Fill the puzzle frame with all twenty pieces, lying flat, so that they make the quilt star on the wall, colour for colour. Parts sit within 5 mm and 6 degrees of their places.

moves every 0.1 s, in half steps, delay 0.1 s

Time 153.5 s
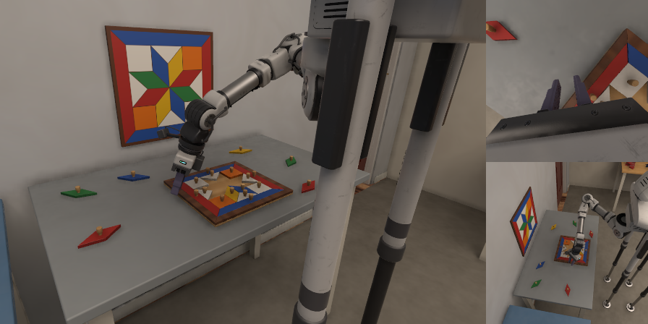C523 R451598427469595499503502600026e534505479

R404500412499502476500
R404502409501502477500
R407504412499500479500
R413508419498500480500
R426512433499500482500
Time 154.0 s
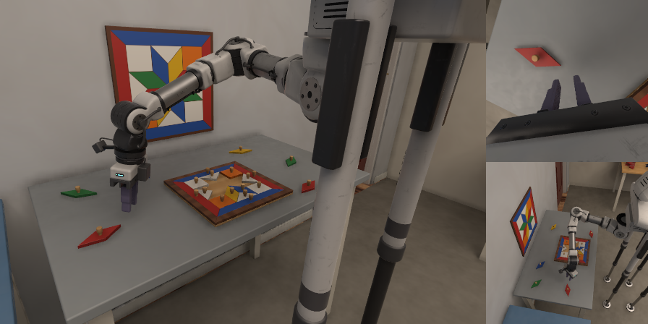C523 R427599405489599499504501600026e493510466

R446512452500500489500
R466510469500500494500
R485508487500500497500
hold
hold
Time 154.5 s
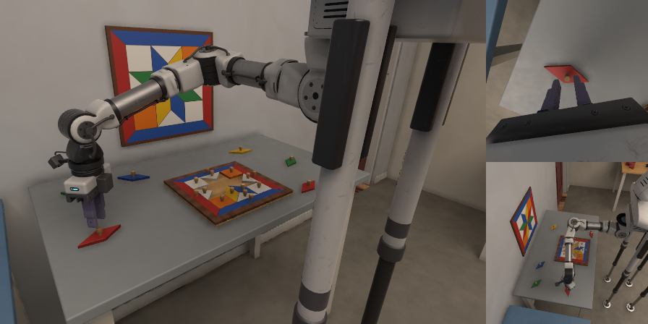C523 R414602394500600499504501600026e477515453

hold
hold
hold
R499510501500502500500
R499520501
R500528500
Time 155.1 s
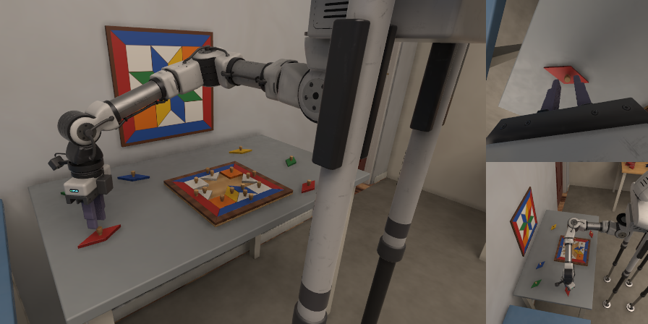C523 R414603394500600499505501600026e477515453

R501528499499500501500
R500522500
R501514501
hold
R500502500
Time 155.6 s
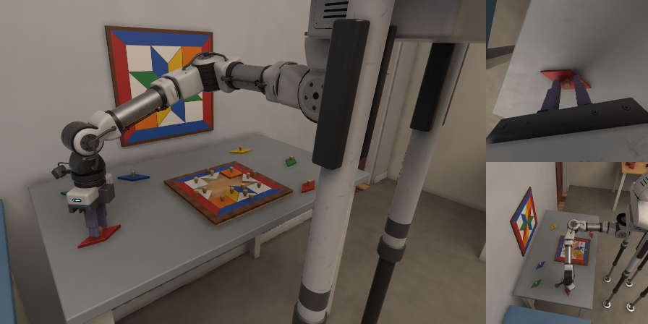C523 R415608394499600498505502600026e476519453

hold
R500500500500500500474
hold
R500500500
hold
hold
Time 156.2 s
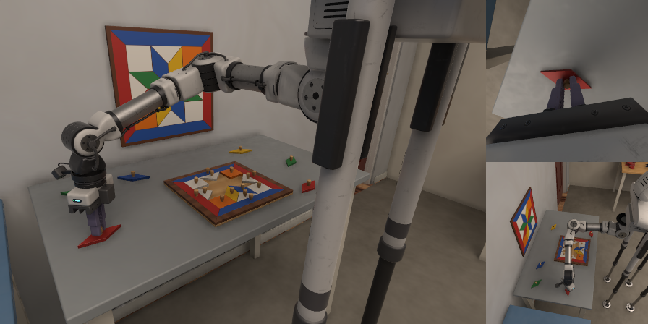C523 R414608394499600498505502600012e477519453

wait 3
R500490500
R501478501
R511462509
R523452519500498500500
R548448540
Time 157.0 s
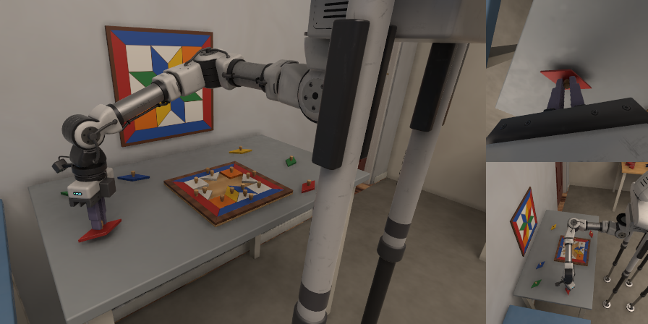C523 R416603395499600498505502600012e478516454

R572454556500496500500
R590468572500496500500
R598484581500494497500
R603494584500494497500
R605498583500494500500
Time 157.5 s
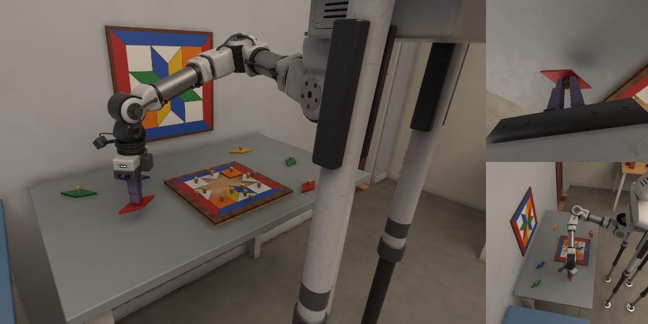C523 R436595411499600499501501600012e497507468

R606500584500494500500
R605502585500494500500
R605502585500494497500
R603502584500494497500
R599506580501494499500
